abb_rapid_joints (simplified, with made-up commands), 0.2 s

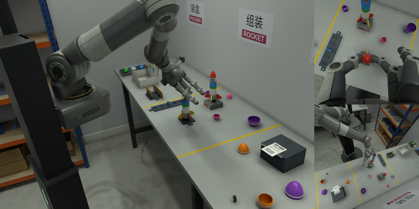R joints 57 59 65 132 75 -56 17, 587 -9 168, 51 -4 -86, -3 -100 3, 21, tips 0 -22 174, 30 95 176, 0 22 177, -30 108 170. Torso joints 871. Camera -237 -929 742, 51 73 -46, 78 -61 -10
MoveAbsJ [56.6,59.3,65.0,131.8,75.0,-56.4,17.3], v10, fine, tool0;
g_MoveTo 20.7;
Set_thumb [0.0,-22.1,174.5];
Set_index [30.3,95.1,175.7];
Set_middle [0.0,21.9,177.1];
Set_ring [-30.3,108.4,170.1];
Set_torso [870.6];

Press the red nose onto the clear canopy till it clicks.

MoveAbsJ [56.7,59.9,65.0,131.5,75.9,-56.5,16.4], v20, fine, tool0;
g_MoveTo 6.2;
Set_thumb [0.0,7.5,160.8];
Set_index [30.3,95.2,175.6];
Set_middle [0.0,-25.1,150.9];
Set_ring [-30.3,108.6,170.2];
